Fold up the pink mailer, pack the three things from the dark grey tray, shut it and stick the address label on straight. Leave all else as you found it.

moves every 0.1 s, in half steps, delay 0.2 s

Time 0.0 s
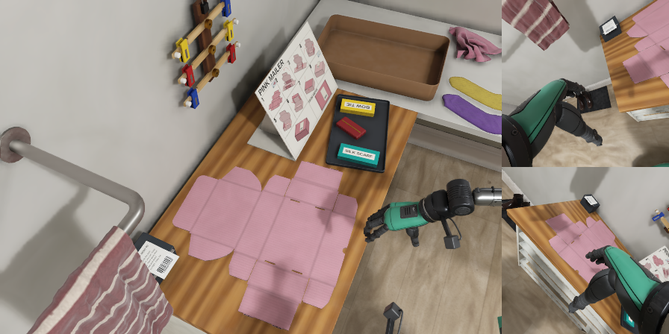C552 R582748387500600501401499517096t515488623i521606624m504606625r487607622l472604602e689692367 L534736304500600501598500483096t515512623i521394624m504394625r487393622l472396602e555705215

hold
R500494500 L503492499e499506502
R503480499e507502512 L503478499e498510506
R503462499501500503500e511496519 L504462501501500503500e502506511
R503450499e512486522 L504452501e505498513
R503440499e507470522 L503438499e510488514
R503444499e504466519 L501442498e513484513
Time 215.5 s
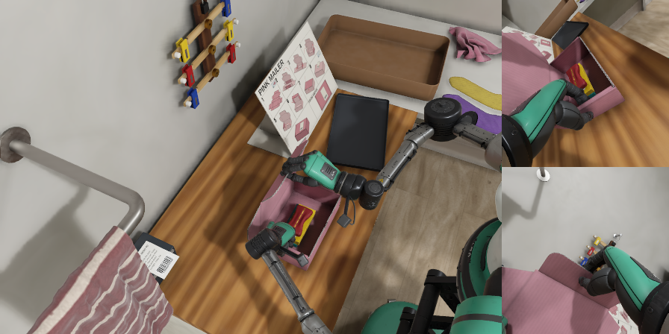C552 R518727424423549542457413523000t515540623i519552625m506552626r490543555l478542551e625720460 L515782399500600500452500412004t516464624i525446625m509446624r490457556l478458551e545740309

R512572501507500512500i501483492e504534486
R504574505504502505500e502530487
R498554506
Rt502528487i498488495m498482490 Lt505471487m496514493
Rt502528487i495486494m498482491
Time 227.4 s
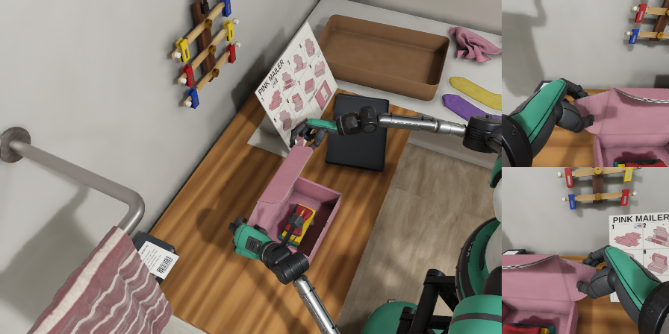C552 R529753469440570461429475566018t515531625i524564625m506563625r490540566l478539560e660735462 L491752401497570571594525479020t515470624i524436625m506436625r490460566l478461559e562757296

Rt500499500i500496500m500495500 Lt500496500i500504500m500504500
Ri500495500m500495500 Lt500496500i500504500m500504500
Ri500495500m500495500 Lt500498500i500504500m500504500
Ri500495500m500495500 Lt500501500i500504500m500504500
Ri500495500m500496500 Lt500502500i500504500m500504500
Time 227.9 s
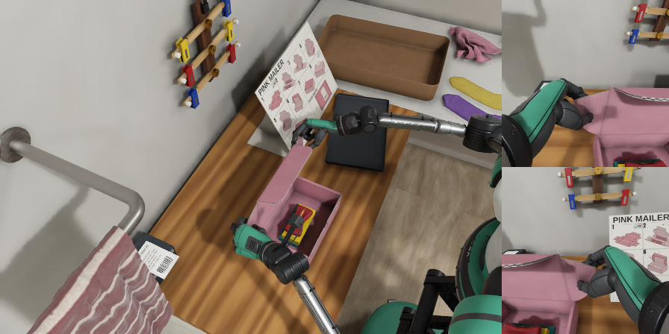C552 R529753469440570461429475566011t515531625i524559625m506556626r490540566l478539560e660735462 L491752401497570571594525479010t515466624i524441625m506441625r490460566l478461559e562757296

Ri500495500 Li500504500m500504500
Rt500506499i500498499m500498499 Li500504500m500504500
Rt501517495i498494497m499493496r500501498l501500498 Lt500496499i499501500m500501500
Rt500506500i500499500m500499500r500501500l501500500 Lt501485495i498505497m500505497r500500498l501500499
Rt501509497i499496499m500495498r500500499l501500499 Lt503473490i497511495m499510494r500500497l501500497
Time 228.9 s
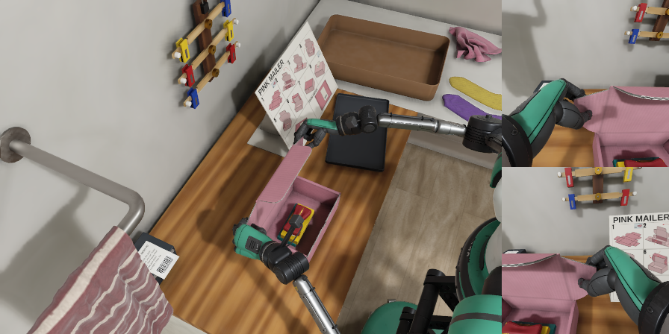C552 R529753469440570461429475566000t515537624i521550625m504549625r490541563l479539557e660735462 L491752401498570571594525479000t516461623i527450624m505449624r490460563l479461557e562757296

Rl500500498 Ll500500498
Rt503530485i494485493r500500497l500500498 Lt504470485r500500497l500500498
hold
Ri496485492r500501497l500501498 Li494515492r500499498l500499498
hold
hold
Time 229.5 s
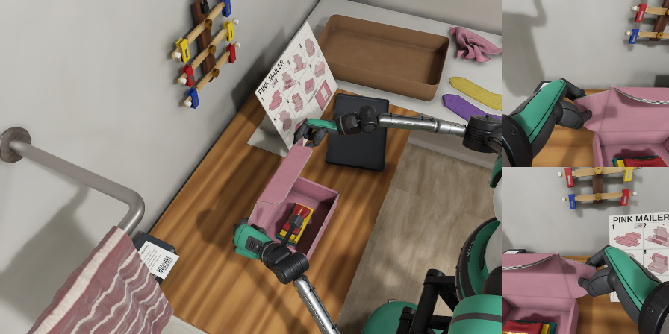C552 R529753469440570461429475566000t516537623i523550625m507549625r490540559l479540554e660735462 L491752401498570571594525479000t515461623i525449624m505448624r491460558l479460553e562757296

Ri497484492r499501499l500501499 Lm500515491r499499499l500499499
R503500499501504498500 L499500497500496500500
R506500494501516498500 L505500496500488500500
R511500491500528500500r500501499l500501499 L509500497500480500500r500499499
R513498487500536500500 L515500496500470500500
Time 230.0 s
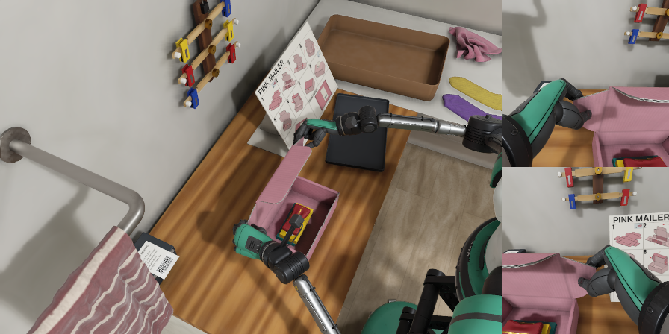C552 R529753469439570462430475567000t516538623i523550625m507549625r490542557l478541552e660736461 L491752401496570571595525480000t514461623i519449624m505448624r490458557l478459551e563758297

R513498485500540500500 L518498495500464500500
R511498483502540501500 L519498496500460500500
R511500483502540501500i496485493m497482489r500501500 L518498498500460500500e533516537
R510500482500540500500 L521500502500460500500e519506529
R508498481500542500500 L519500503502460501500t506472486i500515493m500517490r500499500e505500528
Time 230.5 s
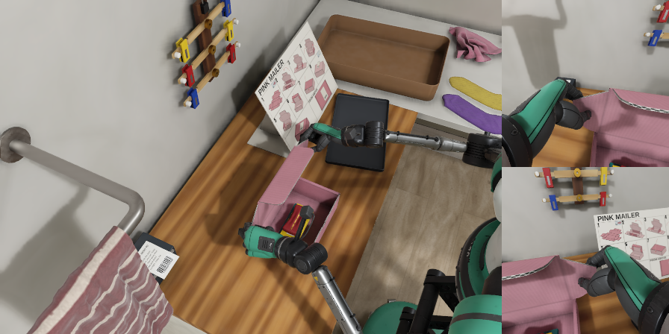C552 R531753467431570481452475584000t515538623i523549624m507550625r490542556l478542551e660746454 L494752400479570568597525504000t513461623i519449624m505448625r490458556l478458551e571763304

R505498479500540500500i495487493m497481487 L520498506502460501500e500496532
R503500478500538500500 L522498507500462500500e494494534
R502498475500524500500 L525496512500476500500i495513494m499517489e492492523
R503500471t506529486i500484492 L529500515500490500500e492494509
R501500467 L530498516e492496502
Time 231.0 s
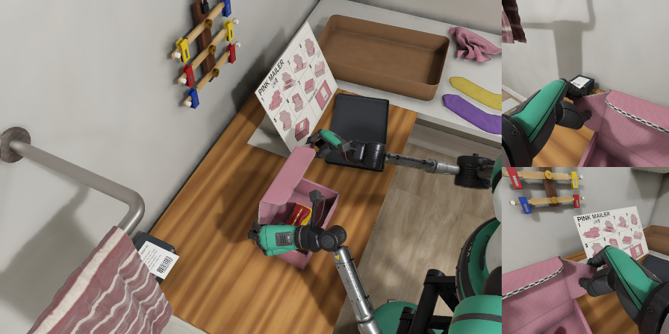C552 R534753464428570506484475595000t514538623i519549624m506550626r490543556l478542551e653756442 L498752399457570557590525537000t514461623i526450624m505447625r490457556l478458551e573763311

R499502466 L529500517t505473487i498517492m498516490e491496503
R495500465t503529486m498485490 L524498521e489494505
R492500468t501530486m498487492 L520498521i499519490m498512493e488492507
R491500477t499530485m499489493 L515500517t501471486m499510494e491494506
Ri496482491m499491494 Lt499471486i495520490m499508496
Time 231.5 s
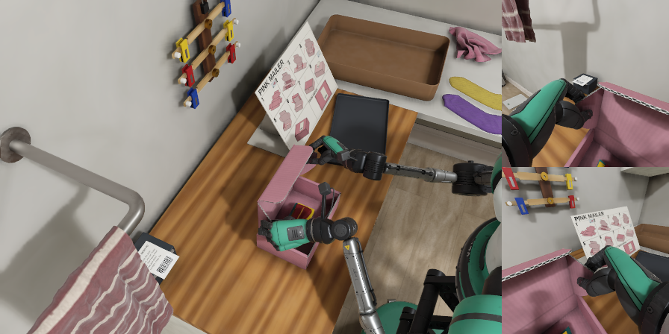C552 R535753458429569510489475596000t519537624i523552625m506545623r490543556l478542551e651759438 L504752402454570555587525542000t518461623i524446626m506452622r490457556l478458551e571762312

hold
R495500489t497531485i496481491m499492495
Rt497529487i496483493m500493496 L506498509t498473487i496520490m498507496
R495500489t497515495i498492497m500496498 L504498508t497486495i498510496m499503498
R496500495t500499500i501500500m500499500 L504500505t499500500i499500500m500499500e489494495
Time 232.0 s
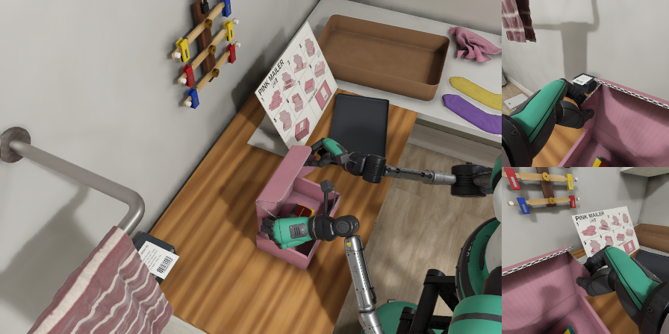C552 R534753457429570510489475596000t520537624i523552626m506544622r490543556l478542551e650759438 L504752403453570554587525542000t520462624i523445626m507453622r490457556l478458551e570762312

R499500502t500498500i501500500m500501500 L498500499t500501500i499499500e485494487
R501500510t500498499i501501499m500502499 L492498494t500502500i499499500m501498500e487494487
R499500516t499498499i500502499m500503499 L485498490t500502500i500499500m501497500
R498500521t499497500i501503500m500503500 L482498488t500503500i499497500m501496500
R503498524t498492501i501512500m500516502r500500503l500500502 L481498482t498509500i500491499m501485501r500500503l500502502
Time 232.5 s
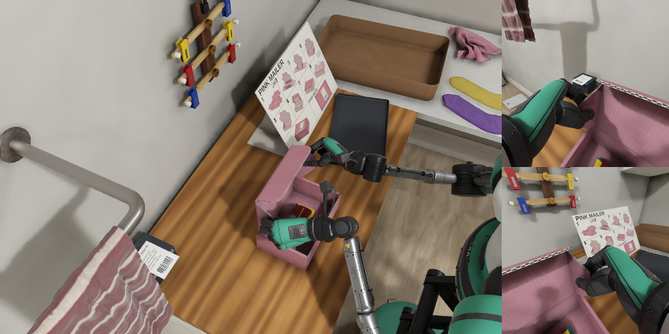C552 R535753458429570509488475596001t520534624i523554626m505546623r490543556l478542551e651758439 L503752402454570555588525541002t520463624i523443626m507451622r490457556l478458551e568761310

R509494526t497488501i500515500m500519501r500497506l501498505 L483494479t497514500i500489499m500478501r500501504l500502505
R519488529501494498500t497484501i500517500m500525501r500499504l501497505 L483490467500506500500t496518500i500487499m500477501r500504505l500501504
R529484536501484498500t497482500i500517500m500522501r500498506l501498505e546474538 L485486458500516500500t497517500i501483500m499481501r500502505l500500503
R532482538502478501500t498489500r500499505l500500503e559464545 L484482453499522502500t498510500m498489501r500500504
R529482539503476499500t499495500m501507501r500498503l500500502 L482482454498524503500r500499503l500500502
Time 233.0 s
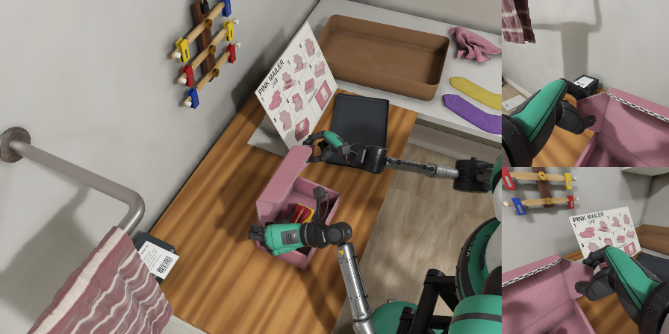C552 R537751465429570507485475596036t517520625i524572626m506570624r490541561l479540556e657755444 L499751396456570556589525538036t517480624i523430625m508427624r490460561l478460555e566760303

R515484539510486499500t499500500r500500502l500500502 L475486466494514508500m499499501r500500502
R497492541521500502500 L465492481489500517500r500500502
R482498541528510502500 L456498494486490524500l501500502
R475500541531512501500 L452500499484488528500r500500501e483490510
R480500530526510501500 L463500502488492521500
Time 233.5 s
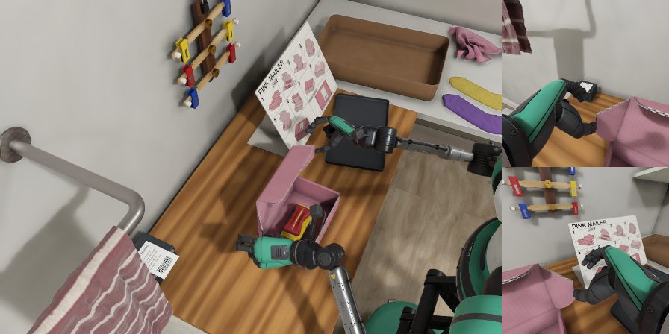C552 R541748475428569506475465590053t515512625i524581626m507581625r490540566l478540559e663751449 L492747388456570557590534527053t515487624i524419625m506419625r490459565l478460557e563758294

R490500515 L481498499495496511500l500501501
hold
hold
hold
hold
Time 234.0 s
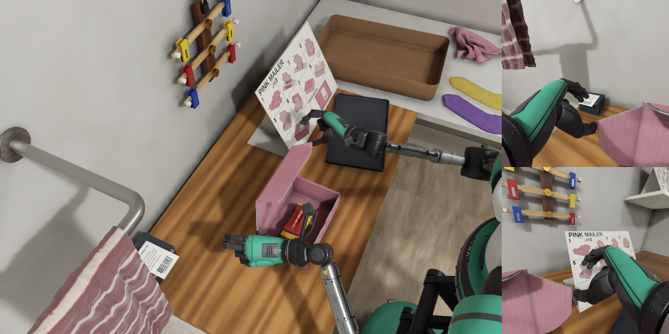C552 R537748481429567520480453586053t515513625i524581626m507581625r490540566l478540559e659752448 L485747388445567550584547528053t515487624i524419625m506419625r490459566l478461559e562757295

R489500488 L498502518
R481500475 L499502531
R486504467 L512502529
R501506467 L527504518t500501500
R508510462 L537508510
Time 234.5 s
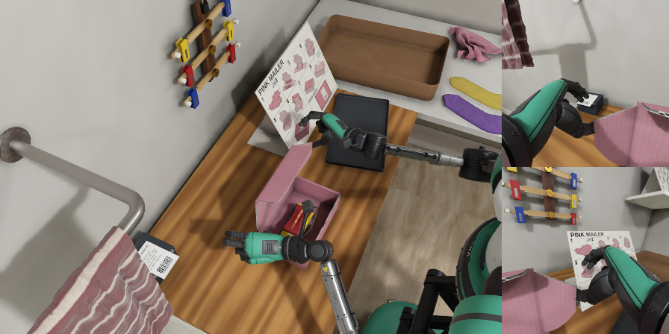C552 R535748478429567520480453586053t515513625i524581626m507581625r490540566l478540559e657753446 L485748391446567550584547529052t515486624i524419625m506419625r490459566l478461559e561757299

R508508462499498502500e508508491 L538506511
R504510469493492503500e513500499 L534508513501502498500t501502501
R500508478486486503500e518492510 L529510515503508495500
R496510485481478504500t501499500 L518510512509518489500
R495508489478474504500 L511510509516524484500
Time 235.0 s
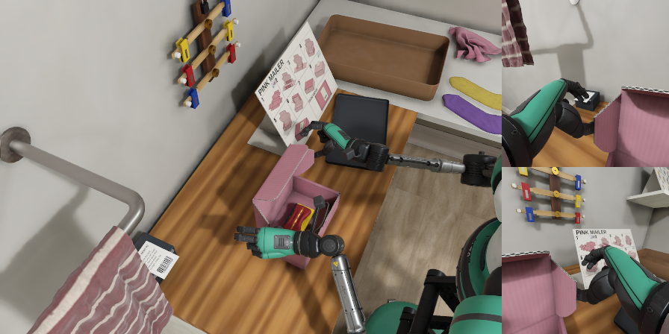C552 R537750470428567517478454586053t514513625i524581626m507581625r490540566l478540559e659755444 L493749394446567551584546528053t514487624i524419625m506419625r490459566l478461559e564759300

R494506491477472506500 L506508509519528482500e492492461
R494504491477470506500t502498499 L506506509519530482500
R492506490478470504500 L503506509517532482500
R489504491479468503500 L503506514514534483500t501501499
R487506491479468503500t503498500 L500508517514534483500t502502499
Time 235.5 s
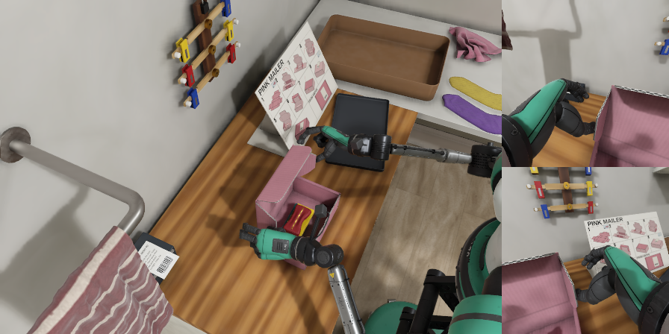C552 R535752465425564485458471586052t514513624i524581626m507581625r490540566l478540559e666748452 L497752398470565570594531513053t514487625i524419625m506419625r490459566l478461559e563757290

R487506491479466503500 L499508516514534483500
R486506488479466503500t503498501 L499508516514534483500
R485506490480468501500t503498501 L500508517513534485500t503503500
R484506492482470502500 L501506520510534485500t503503501
R482504490483470500500e469478513 L504506522510534485500
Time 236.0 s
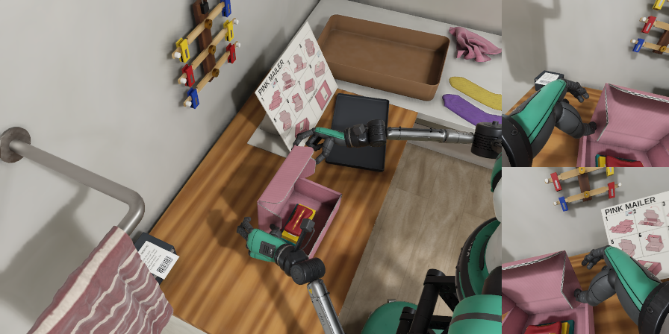C552 R532754461433557453435484574053t514513624i524581626m507581625r490540566l478540559e665734462 L498753403502557582598517486053t514487624i524419625m506419625r490459566l478461559e556750284

R481504489483470500500 L503506524508534484500
R478504483483466500500 L502506526508534484500
R475504476482470502500 L502504530511530483500e476482532
R473502472482474502500 L505504535511524483500e493510546
R481502478487486501500t502501501 L510504528508516488500t502499500e502516537
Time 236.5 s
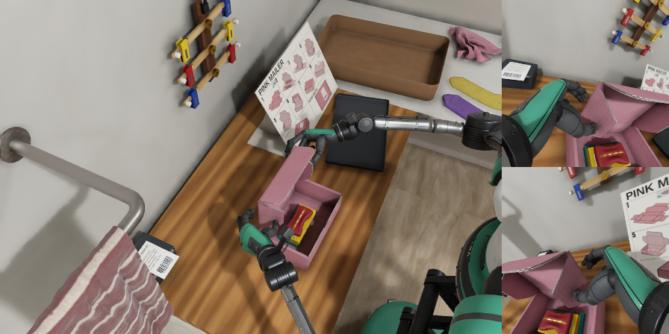C552 R527755458449548429417493555054t515511624i524581626m507581625r490540566l478540559e654736461 L500755409533549581591508459055t515489625i524419625m506419625r490459566l478461559e546739286

R492500490494494501500 L507500514e500506517
Rt502501500 L505498503501502498500e501500503
Rt501501500 Lt501499500
Lt501498500
Ri500498500m500498500 Lt501500500i500502500m500502500
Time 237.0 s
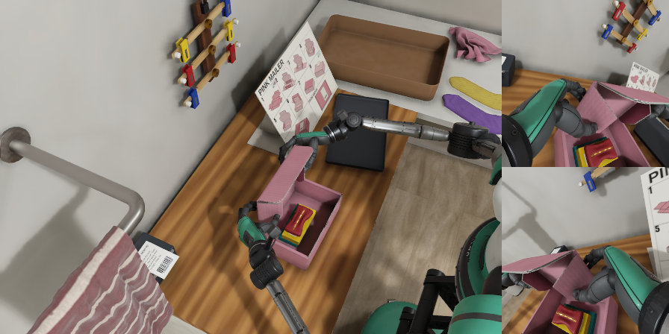C552 R524755454456542421412496547054t516512625i524581626m507581625r490540566l478540559e649738459 L501755413544542579587504450055t516489625i524419625m506419625r490459566l478461559e546741291

R499500497t499500500i500495500m500495500 Lt499500500i500505500m500505500
Rm500495500 L501500503
R501500496500502500500i500495500m500495500 L502500504i500505500m500505500
Ri500495500m500495500 L502500504i500505500m500505500
R499500497i500494500m500495500 L502500504i500505500m500505500
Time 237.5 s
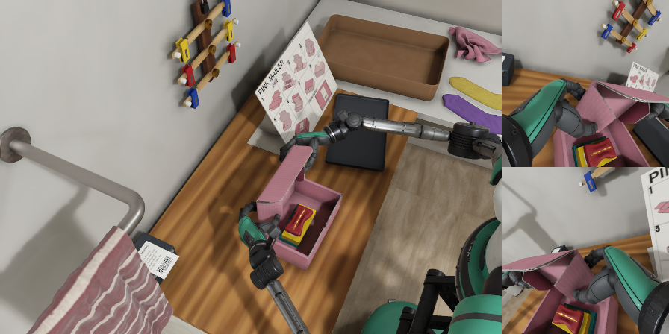C552 R524755454456542421412496547049t515512625i524576626m507576625r490540566l478540559e649738459 L501755414544542579587503450050t515489624i524423625m506424625r490459566l478461559e546741291

R499500497i500494500m500495500 Li500505500m500505500
Ri500494500m500495500 L501500503i500505500m500505500
R498500499i500494500m500495500 L499500502i500504500m500505500
R497500501i500494500m500495500 L498500503i500505500m500505500
R494500501i500494500m500495500 Li500505500m500505500
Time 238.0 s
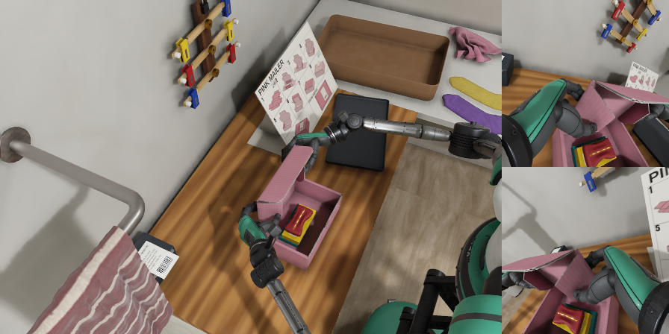C552 R525755453455542421412496548042t514512625i524569626m506570625r490540566l478540559e650738459 L502755414544542579587503450044t514489624i524430625m506431625r490459566l478461559e546741291

Ri500494500m500495500 L496500502i500505500m500505500
R496500502i500494500m500495500 L496500502i500505500m500505500
R496500502i500499500m500495500 L496500502i500505500m500505500
Rm500495500 L496500502i500505500m500505500
R496500502m500495500 L496500502t501494500i500501500m500501500
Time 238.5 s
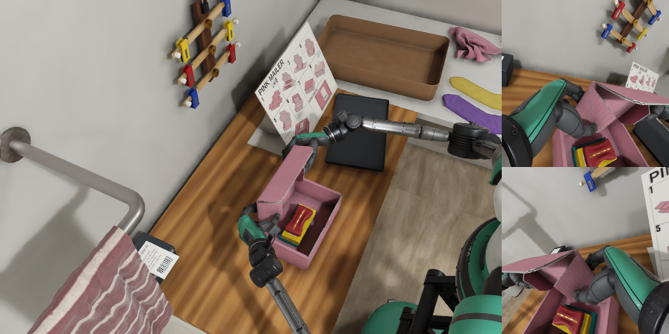C552 R524755454455542421412496548036t515510625i524561626m506561625r490540566l478540559e649738459 L501755415544542579587503450037t515490624i524438625m506439625r490459566l478461559e546741292

R496500502t500507499i499497499m500499499 L498500503t501483498i499504498m500504497r500500498l501499499
R496500502t500513499i499494498m500497498r500500499l501500499 L498500503t502473496i498508497m499508496r500500497l501500497
R497500501r500500498l501500498 L496500502t502472494i498512495m499511494
R496498502i500494499m499495498r500500497 Lt501481496i498512496m499511495r500500497l501500497
R496498502t501508499i499494499m499494498l500500498 L497498501t500485497i498514496m500514495r500500497l501500497
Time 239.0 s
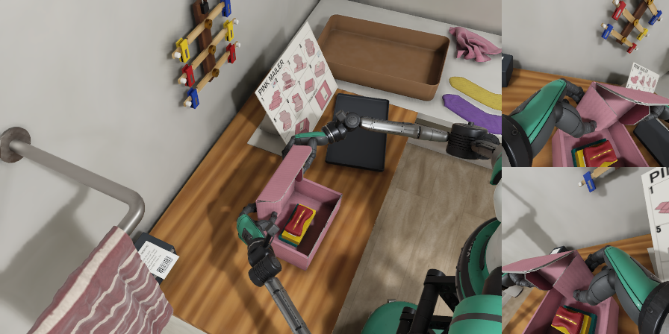C552 R523755454455542421412496548029t515514624i523558625m507558625r490540565l479540559e648738459 L500755415544542579587503450019t515476623i523442624m506443624r490459564l479461558e546741293

Rt501508499i499493499m499494498r500501498 Lt499495499i499508498m500508498
Rt501510499i499493499m500494499r500501498l500500498 Lt499495499i499507499m500506499r500500497l500500498
Rt501511499m500494499 L500500500500502500500t500491498i499507499m499507499l500500498
Rt501513498i499493498m500494498r500500498 Li499507499r499500497
Rt501514498i499492498m500492498l500501499 Lt500487497i499508498m499508498l500499498
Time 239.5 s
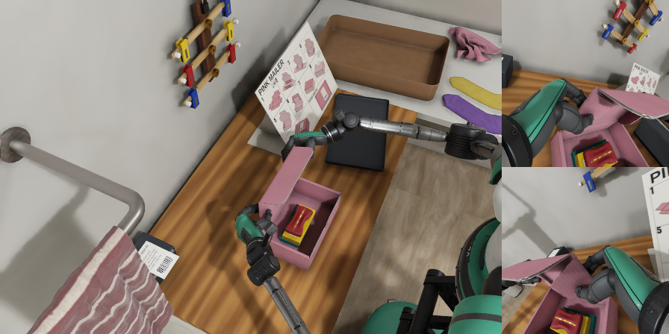C552 R522755454455542421412496548018t515520624i523553625m506553624r490541562l479540556e647738459 L500755416544542579587503450003t515470623i522452623m506452622r491460560l479461554e546741294

Rt501514497i498491497m499492497r500501498l500501498 Lt500485497r499499498
Rt501513497i498491497m499492497r500501498 Lt500484496m498508497
Rt501514497i498491497m499492497r500501497l500501498 Lt500482495l500499499
Rt501513496m500493497l500501498 Lt500480494i498507497m498509496r500499499
R504502498502500504500t501514496i498492497m500493497r499501498 L504502498502500504500t500478493i497508497m497509495
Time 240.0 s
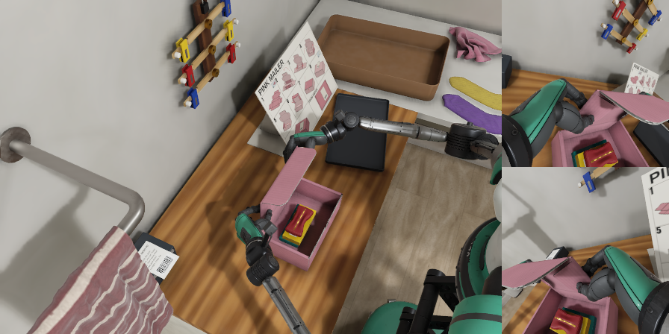C552 R522755454455542421412496548002t515529623i523546624m505546623r490542559l478541554e647738459 L500755416544542579586503450002t515472624i523454624m507454624r490459557l479460552e546741294

R511506491509500516500t501516496m499493497r499501498 L512506493509500516500t500476492i497509496m498511494r500498499l500499500
R519508486514500526500l500500499 L522510488517500526500m499511493
R526512483519500532500t500519495i496492497m499493497 L528512487519500532500
R526514483520500535500t501522493i496492496m501492496 L531514487520500535500i495507497
R524518485520500535500t501523492i496491496m502491495 L529516488520500535500
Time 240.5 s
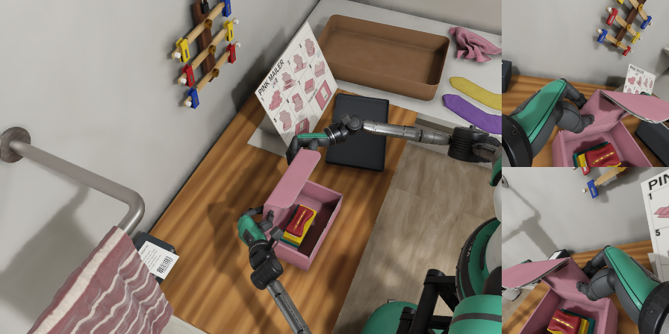C552 R524755454451541423413486548001t516528624i524545624m504544623r490543557l478542552e650742457 L502755414540542582586514450002t516471624i525455624m506455625r490457556l478458551e548744291

R523520484520500535500t500523492i496490495m501490494e522552450 L528518490520502535500
R523520484520502535500 L528520490520502535500i496510495
R521520487518502531500 L523520491518500531500
R510516492511500519500 L514516497511500519500
L503512502i500512495
